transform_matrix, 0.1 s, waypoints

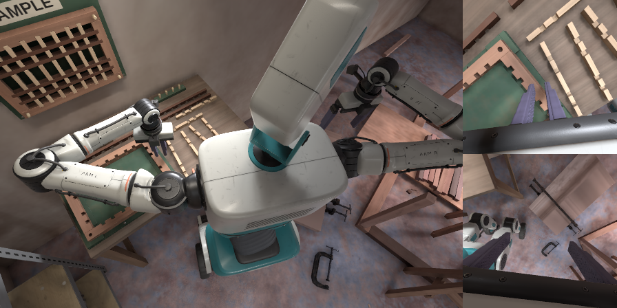R 225 -370 1039, 0 0 -100, 0 -100 0, 128. L 338 282 871, 0 0 -100, -8 -100 0, 22. Base. Camera -162 194 1729, 45 -19 -87, -24 -97 9
right matrix: 1.000 0.000 0.001 0.225 0.000 -1.000 -0.001 -0.370 0.001 0.001 -1.000 1.039; gripper: 0.128
left matrix: 0.997 -0.076 0.004 0.338 -0.076 -0.997 0.001 0.282 0.004 -0.002 -1.000 0.871; gripper: 0.022
base: 0.000 0.000 0.000

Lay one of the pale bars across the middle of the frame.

right matrix: 1.000 0.000 0.001 0.225 0.000 -1.000 -0.001 -0.370 0.001 0.001 -1.000 1.040
left matrix: 0.990 0.144 0.004 0.328 0.144 -0.990 -0.008 0.245 0.003 0.008 -1.000 0.872
